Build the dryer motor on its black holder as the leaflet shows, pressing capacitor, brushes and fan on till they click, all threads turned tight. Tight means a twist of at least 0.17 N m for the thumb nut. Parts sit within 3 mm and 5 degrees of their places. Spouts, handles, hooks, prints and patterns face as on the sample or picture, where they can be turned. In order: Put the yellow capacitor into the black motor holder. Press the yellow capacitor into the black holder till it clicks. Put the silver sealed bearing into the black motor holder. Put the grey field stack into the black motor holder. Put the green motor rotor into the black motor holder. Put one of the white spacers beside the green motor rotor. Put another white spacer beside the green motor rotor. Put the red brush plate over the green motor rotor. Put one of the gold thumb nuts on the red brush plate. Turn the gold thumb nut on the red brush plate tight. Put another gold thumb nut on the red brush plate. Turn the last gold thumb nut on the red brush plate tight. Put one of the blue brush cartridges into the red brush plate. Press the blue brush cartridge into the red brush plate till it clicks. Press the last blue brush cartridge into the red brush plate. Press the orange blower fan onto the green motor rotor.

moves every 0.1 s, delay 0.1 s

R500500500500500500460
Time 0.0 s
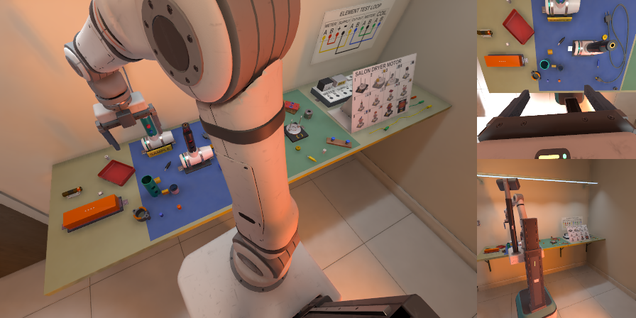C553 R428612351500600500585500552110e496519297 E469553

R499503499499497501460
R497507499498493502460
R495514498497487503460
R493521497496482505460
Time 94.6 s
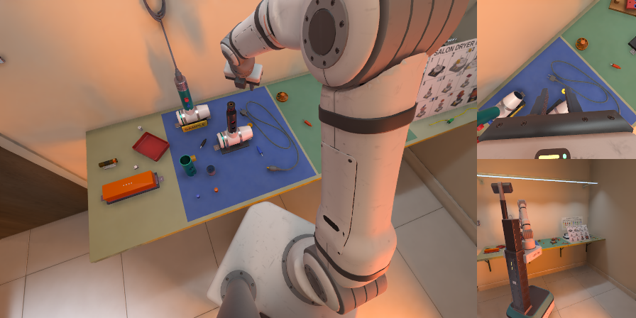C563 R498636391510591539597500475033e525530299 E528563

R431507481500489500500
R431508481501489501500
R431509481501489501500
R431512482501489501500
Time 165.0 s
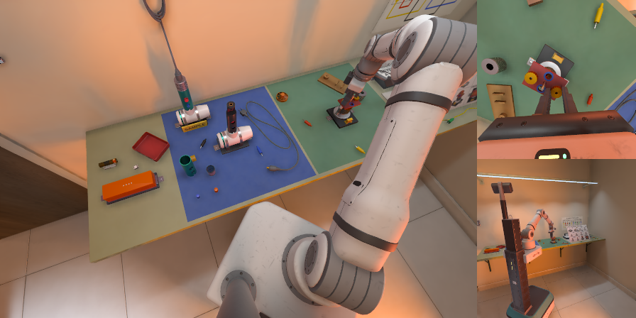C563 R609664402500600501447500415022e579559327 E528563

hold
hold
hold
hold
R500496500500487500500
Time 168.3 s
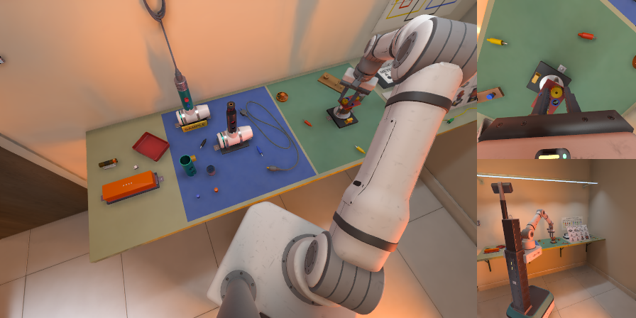C563 R609664402500600501416500554030e580559327 E528563

R500499500500500500471
hold
hold
R500500500
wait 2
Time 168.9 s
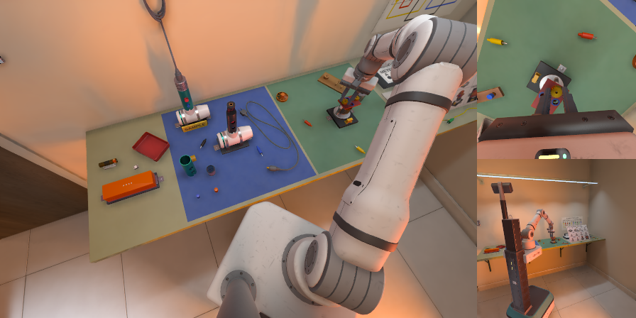C563 R609664402500600500415500553022e580559327 E528563

R500500500500504500500
R500500500500524500500
R500500500500546500500
R500500500500559500500
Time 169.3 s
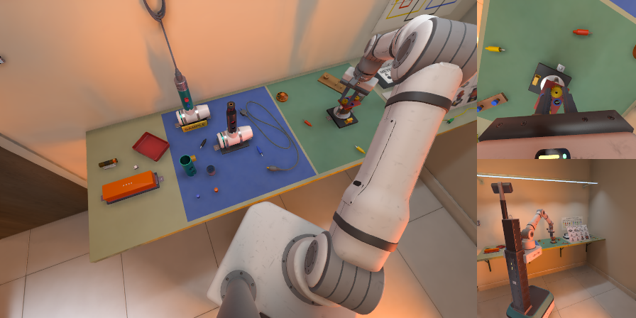C563 R609664402500600501435500576022e580559327 E528563

R499500500500562500500
R499500500499562500500
R499500500499562500500
R499500500499562500500
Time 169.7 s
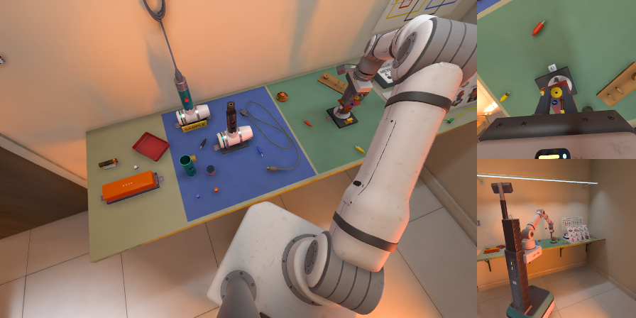C563 R609664402500600500515500599022e580559327 E528563

R499500500499563500500
R499500501499562500500
R499500501499562500500
R499500501500562501500
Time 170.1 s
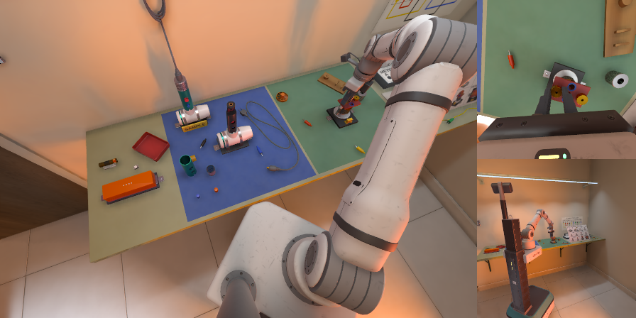C563 R609664402500600500584500554022e580559327 E528563

R499500501500563501500
R500500501500562501500
R500500501500562501500
R500500501500562501500
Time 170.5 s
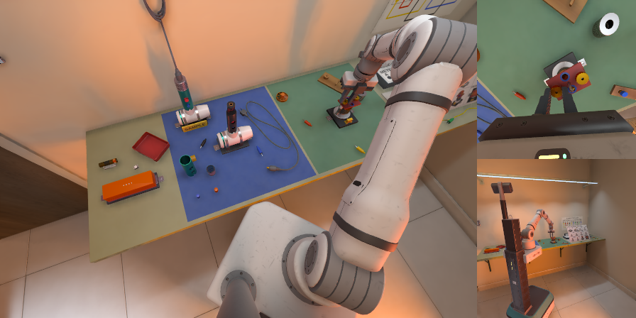C563 R609664402500600500596500472021e580559327 E528563

R500500501500563501500
R500500501500563501500
R500500501500562501500
R500500501500562500500
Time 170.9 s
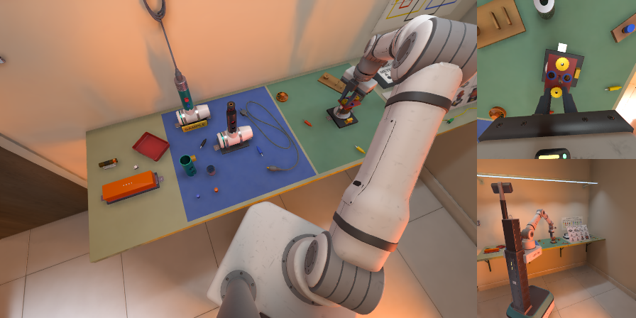C563 R609664402500600500541500409021e580559327 E528563

R500500501500562500500
R500500501500562500500
R500500501500558500500
R500500500500539500500
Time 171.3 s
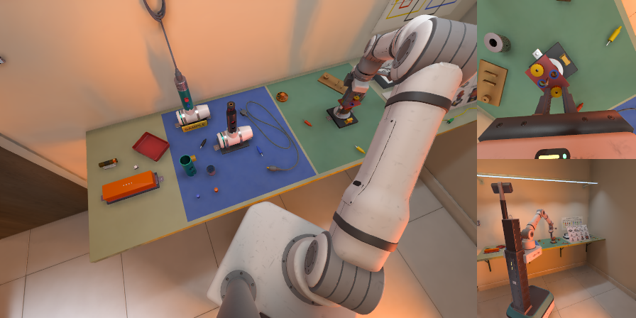C563 R609664402500600501460500408021e580559327 E528563

R500500500500517500500
hold
hold
R500500500500500500510
R500500500500500500508
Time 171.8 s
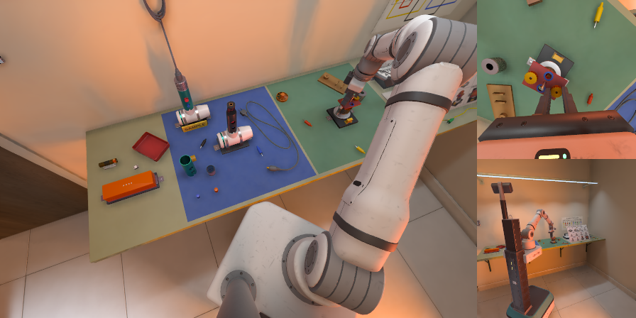C563 R609664402500600501447500415021e580559327 E528563

hold
hold
R500498500500496500500
R500492500500475500500
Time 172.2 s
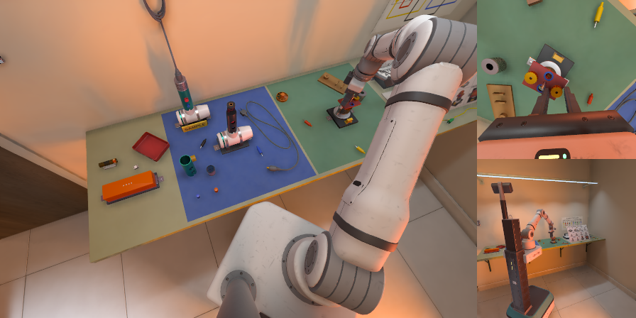C563 R609664402500600501447500415029e580559327 E528563

R500485499500452500500
R500482499500438500500
R500483499500435500500
R500488500500435500500
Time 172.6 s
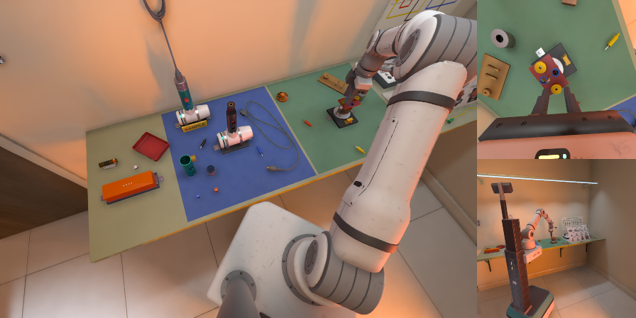C563 R609659402500600500508500400029e579556325 E528563

R500492500500435501500
R500496500500436501500
R500499500500436500500
R500500500501436500500
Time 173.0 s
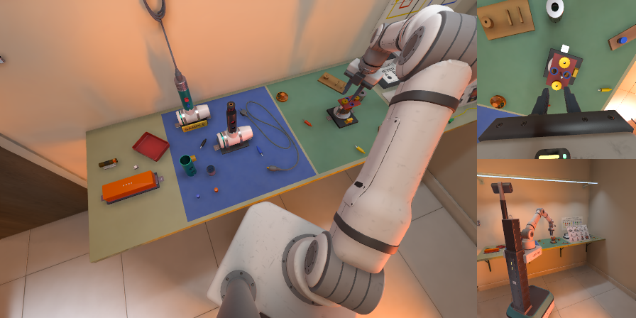C563 R609656402499600500583501444029e579555325 E528563

R499500500501436500500
R500500499500436500500
R500500499500436500500
R500500500500437500500
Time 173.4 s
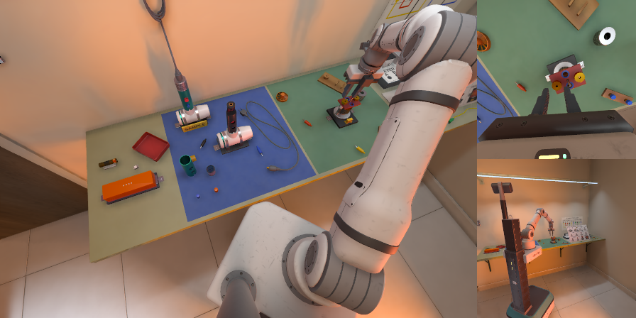C563 R609656402499600500596500528029e579555325 E528563

R500499500500437500500
R500499500500436500500
R500501500501436500500
R500508500501436500500
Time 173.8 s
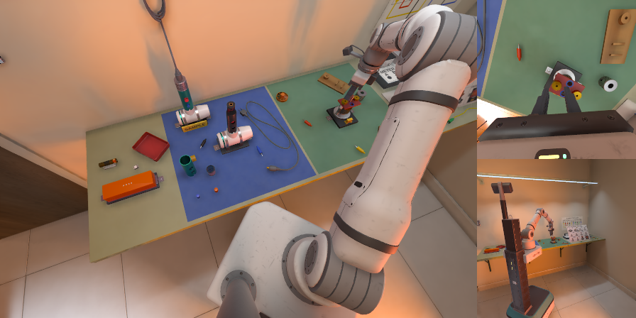C563 R609656402500600500540501592029e579556325 E528563

R500515499501436500500
R500520500500435500500
R500520500500439500500
R500512500500459500500
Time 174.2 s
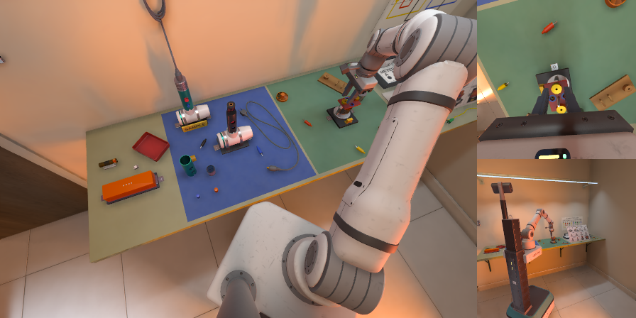C563 R609662402500600500455500589029e580558327 E528563

hold
hold
R500500500
hold
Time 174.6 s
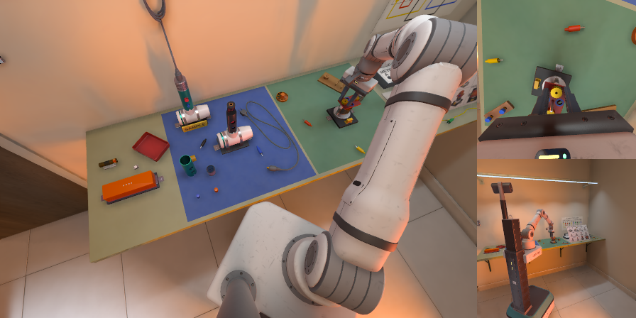C563 R609664402500600500434500575029e580559327 E528563

hold
R500499500500500500471
hold
hold
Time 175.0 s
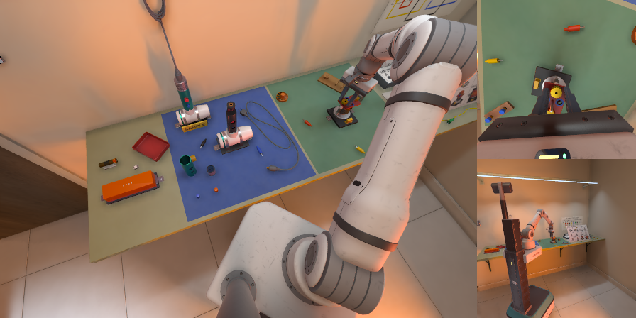C563 R609664402500600500434500575024e580559327 E528563

R500500500
R500500500501504500500
R500500500500524500500
R500500500500547500500
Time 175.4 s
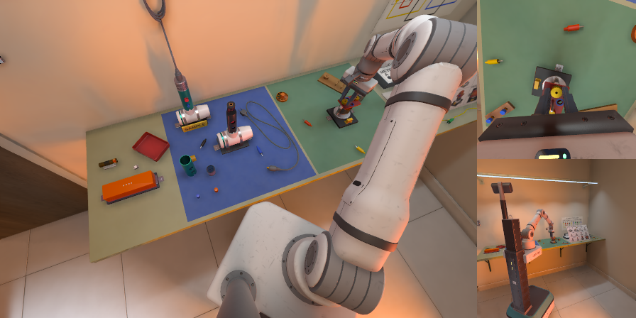C563 R609664402500600500443500582023e580559327 E528563

R500500500500561500500
R500500500500564500500
R500500500500564500500
R500500500500564500500
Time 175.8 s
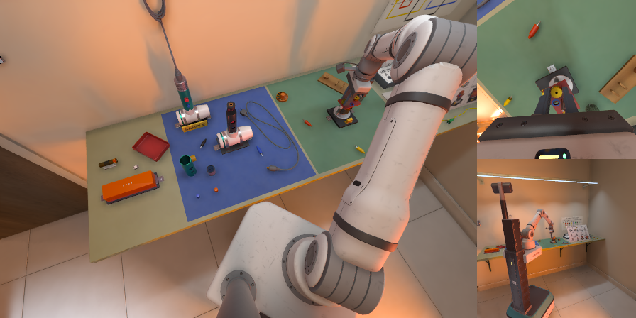C563 R609664402500600500525500597023e580559327 E528563

R500500500499564500500
R500500500499564500500
R500500500499564500500
R500500500499565500500
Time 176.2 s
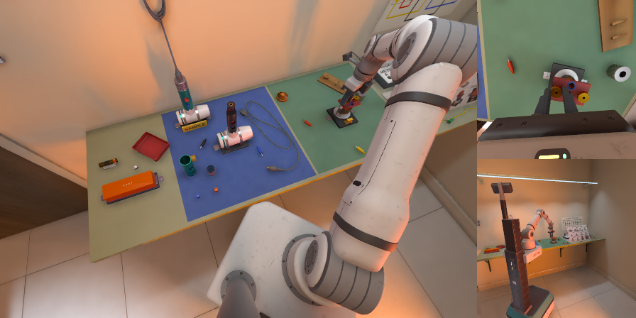C563 R609664402500600500590500543023e580559327 E528563

R500500500500565500500
R500500500500564500500
R500500500500564500500
R500500500500562500500
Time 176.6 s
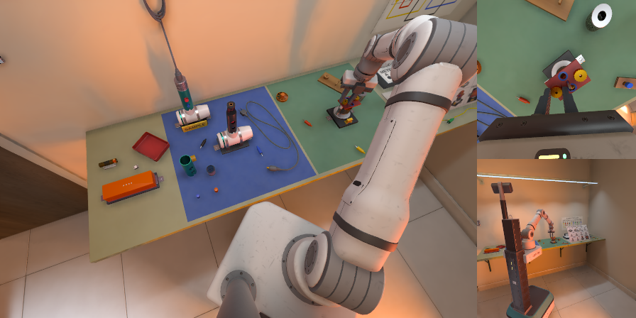C563 R609664402500600500591500458023e580559327 E528563

R500500500500549500500
R500500500500496500500
R500500500500478500500
hold
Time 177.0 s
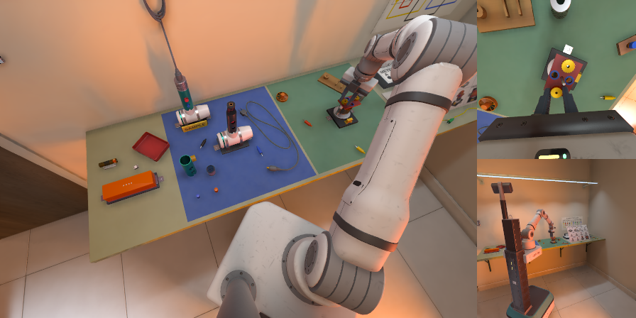C563 R609664402500600500582501443022e580559327 E528563

hold
hold
R500500500500500500504
hold
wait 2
